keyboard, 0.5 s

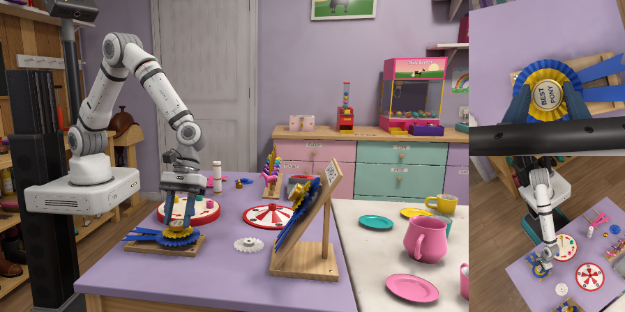R -147 345 807, -14 88 -44, -95 0 31, 42. Camera 415, 0 22 98, 100 1 0

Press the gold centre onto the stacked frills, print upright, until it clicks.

> d1 f2 z17
